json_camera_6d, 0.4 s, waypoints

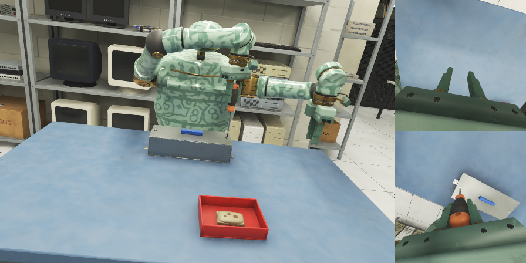R 126 -118 983, -11 93 36, -77 15 -62, 31. L 390 22 927, -12 92 37, -1 37 -93, 36. Base. Camera 463, 12 -92 -36
{"right": {"position": [0.126, -0.118, 0.983], "rotation": [0.634, 0.340, -0.695, -0.766, 0.152, -0.625], "gripper": 0.031}, "left": {"position": [0.390, 0.022, 0.927], "rotation": [0.993, 0.116, 0.031, -0.014, 0.370, -0.929], "gripper": 0.036}, "base": [0.000, 0.000, 0.000]}

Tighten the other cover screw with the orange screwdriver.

{"right": {"position": [0.129, -0.115, 0.985], "rotation": [-0.207, 0.335, -0.919, -0.972, -0.181, 0.153], "gripper": 0.000}, "left": {"position": [0.389, 0.022, 0.928], "rotation": [0.993, 0.109, 0.046, 0.002, 0.372, -0.928], "gripper": 0.036}, "base": [0.000, 0.000, 0.000]}
